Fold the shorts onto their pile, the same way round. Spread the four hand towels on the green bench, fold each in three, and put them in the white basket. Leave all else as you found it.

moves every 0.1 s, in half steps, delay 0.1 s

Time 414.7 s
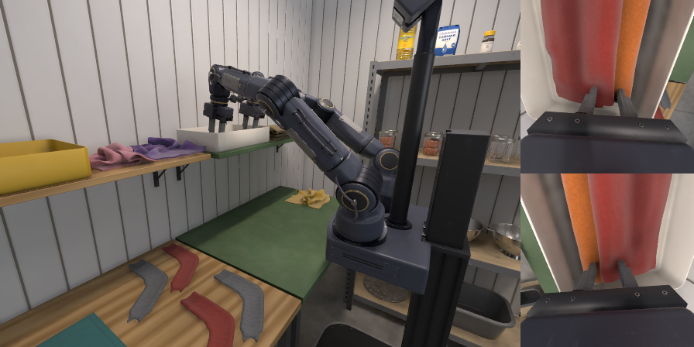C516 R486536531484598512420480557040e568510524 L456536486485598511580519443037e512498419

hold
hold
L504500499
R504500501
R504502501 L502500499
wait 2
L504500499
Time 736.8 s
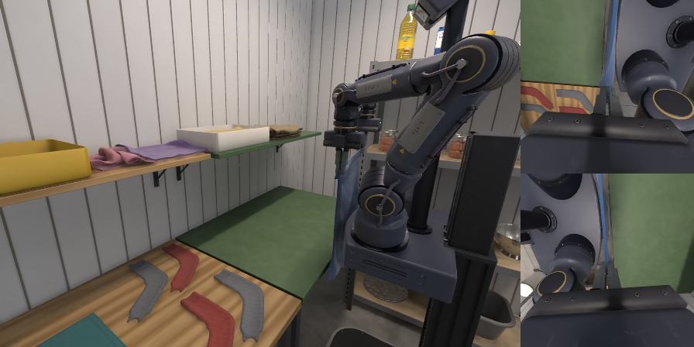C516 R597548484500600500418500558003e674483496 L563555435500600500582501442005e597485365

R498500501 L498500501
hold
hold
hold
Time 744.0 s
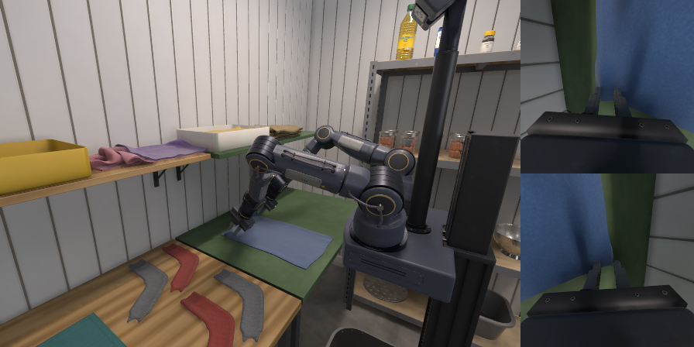C516 R496644555453582533433443547024e579540540 L468643502453582533566557452024e503539428

hold
hold
L504498499
hold
L504498499
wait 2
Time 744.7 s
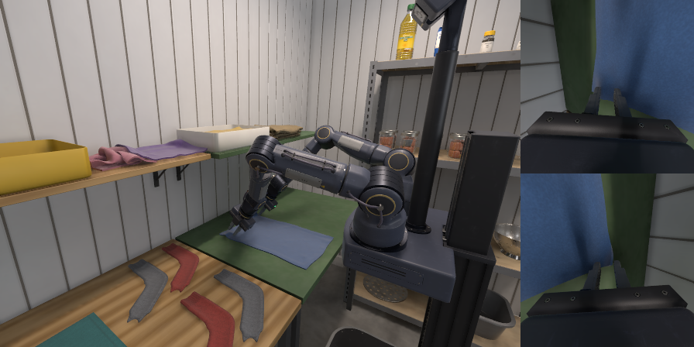C516 R496644555453582533433443547024e579540540 L468643502453582533566557452024e503539428

R503496495502502499506 L503496497502500499507
R504492492502502499520 L504492494502500499520
R505490490500500500500 L506492494500498500500
R508492493 L508494493
R506500494 L509500495
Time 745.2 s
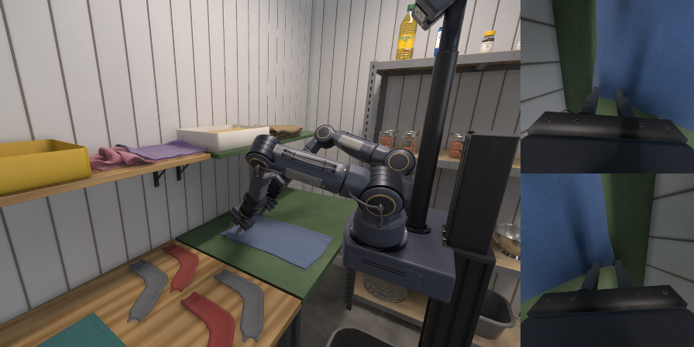C516 R496643554454582534433443547036e579539540 L468642501453582534567557453037e503538427

R505504496 L505504496
L503504497
hold
hold
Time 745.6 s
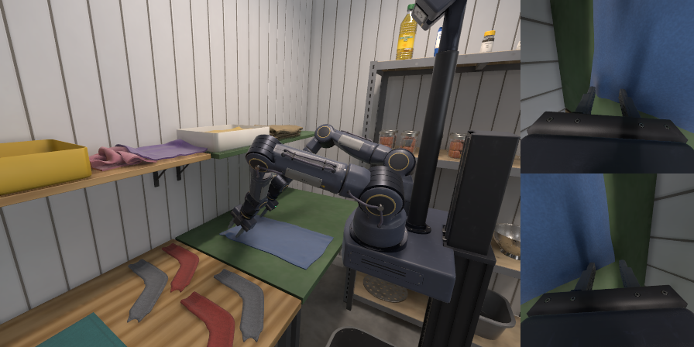C516 R497643553454582534433443548044e579538540 L469643501453582533567557453044e503538427

hold
R498498501 L495498504e497508499
R493498504501500502500 L488498508501500502500
R488498508 L481500513
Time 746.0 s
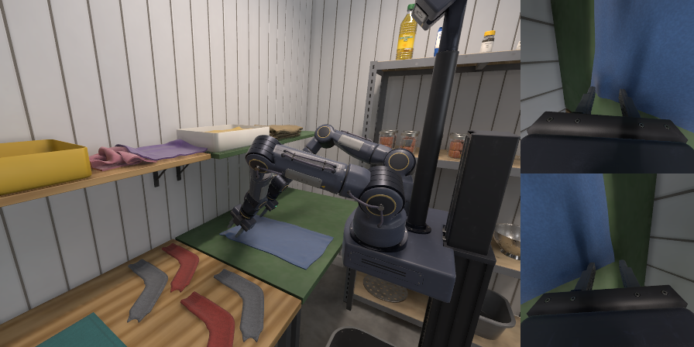C516 R496643554453582534433443548044e579539540 L468643501453582533567557453044e503539427

R485500511503500503500 L475498519503500503500
R483498512 L472498522503500503500
R483498512503498503500 L471498520501500504500
R481496513501498504500 L471498520501500504500
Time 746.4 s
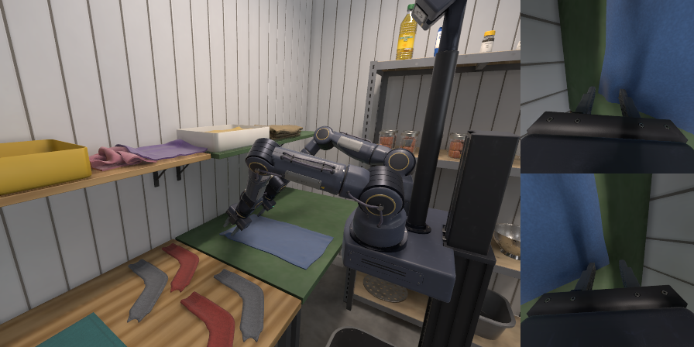C516 R493643556452581535434441547044e578541539 L463643505452581534566559454044e503541429

R482498515501500504500 L472498522503500503500
R482498515501500504500 L472496522503500503500
R481498513503500503500 L471496520
R483498512 L473498520501500504500
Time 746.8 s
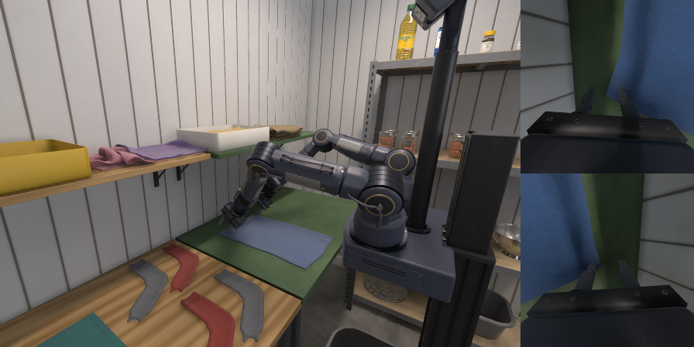C516 R489643559450579535435439546044e577543539 L456643510450579535565561455044e504544432

R483496512501500504500 L473498520
R485496511 L478498516
R490498508 L485496511503500501500
L494496506
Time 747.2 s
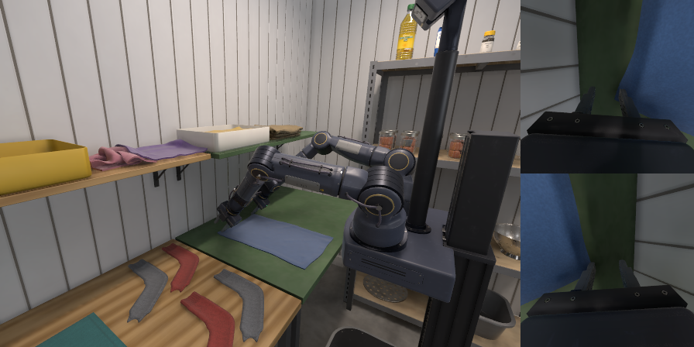C516 R485643562449578536436437545044e576546538 L451643513449578536564562455044e504547435

L499498503
R502498499
hold
R504496499 L505496496
R514486491503500501500 L513486489
